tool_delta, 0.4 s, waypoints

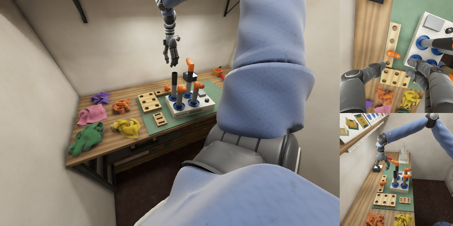R 3 323 876, 2 100 0, 55 -1 -84, 53, tips 0 -39 176, 15 37 178, -15 37 178. Base. Head -46 44. Camera 629, 0 70 72, 100 0 0

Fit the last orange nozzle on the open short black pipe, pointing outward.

R489479563502499426501t500500500i500500500m500500500 B500500500
